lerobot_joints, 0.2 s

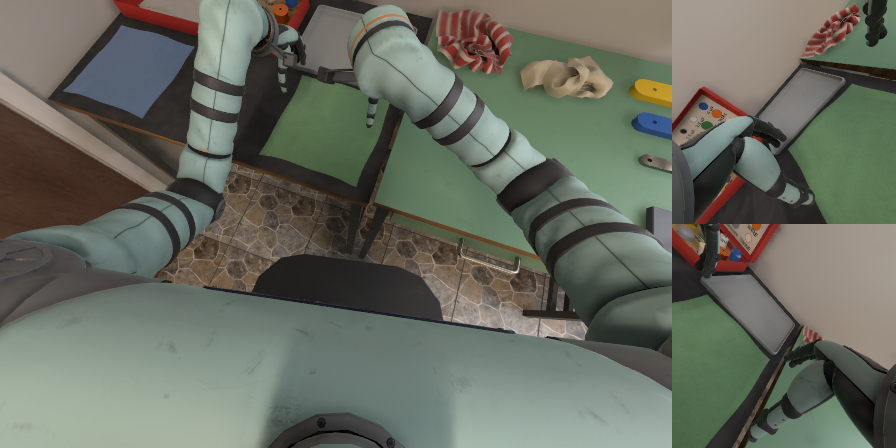R joints 57 15 -44 104 72 -147 130, 490 -13 140, 0 0 -100, 97 -22 0, 81, tips 13 -11 103, 18 89 104, 4 89 106. L joints 39 13 -4 106 57 -120 49, 547 168 134, 0 -1 -100, -97 23 0, 70, tips 12 2 104, 18 -80 106, 3 -80 105. Torso joints 252. Base. Head 8 66. Camera 109 11 548, 29 6 -95, 14 -99 -1
{"right_j1.pos": 57.0, "right_j2.pos": 15.2, "right_j3.pos": -44.3, "right_j4.pos": 104.4, "right_j5.pos": 72.2, "right_j6.pos": -146.7, "right_j7.pos": 130.4, "right_grip.pos": 100, "right_thumb_x.pos": 12.9, "right_thumb_y.pos": -10.8, "right_thumb_z.pos": 103.2, "right_index_x.pos": 17.7, "right_index_y.pos": 89.2, "right_index_z.pos": 104.1, "right_middle_x.pos": 3.7, "right_middle_y.pos": 89.2, "right_middle_z.pos": 105.5, "left_j1.pos": 38.6, "left_j2.pos": 13.4, "left_j3.pos": -4.3, "left_j4.pos": 105.7, "left_j5.pos": 56.8, "left_j6.pos": -119.7, "left_j7.pos": 48.7, "left_grip.pos": 86, "left_thumb_x.pos": 12.5, "left_thumb_y.pos": 1.9, "left_thumb_z.pos": 104.4, "left_index_x.pos": 17.5, "left_index_y.pos": -80.2, "left_index_z.pos": 105.5, "left_middle_x.pos": 3.2, "left_middle_y.pos": -80.3, "left_middle_z.pos": 105.1, "t1.pos": 252.2, "forward.pos": 0.0, "left.pos": 0.0, "turn_left.pos": 0.0, "pan.pos": 8.0, "tilt.pos": 66.0}

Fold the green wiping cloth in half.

{"right_j1.pos": 57.1, "right_j2.pos": 15.3, "right_j3.pos": -44.9, "right_j4.pos": 103.8, "right_j5.pos": 71.0, "right_j6.pos": -144.9, "right_j7.pos": 129.5, "right_grip.pos": 100, "right_thumb_x.pos": 12.9, "right_thumb_y.pos": -7.3, "right_thumb_z.pos": 103.7, "right_index_x.pos": 17.7, "right_index_y.pos": 82.7, "right_index_z.pos": 105.1, "right_middle_x.pos": 3.7, "right_middle_y.pos": 86.2, "right_middle_z.pos": 104.5, "left_j1.pos": 38.4, "left_j2.pos": 13.6, "left_j3.pos": -4.4, "left_j4.pos": 105.2, "left_j5.pos": 56.3, "left_j6.pos": -118.5, "left_j7.pos": 48.0, "left_grip.pos": 86, "left_thumb_x.pos": 12.7, "left_thumb_y.pos": 1.6, "left_thumb_z.pos": 104.3, "left_index_x.pos": 17.5, "left_index_y.pos": -80.4, "left_index_z.pos": 105.5, "left_middle_x.pos": 3.3, "left_middle_y.pos": -80.5, "left_middle_z.pos": 105.1, "t1.pos": 252.2, "forward.pos": 0.0, "left.pos": 0.0, "turn_left.pos": 0.0, "pan.pos": 8.0, "tilt.pos": 66.0}
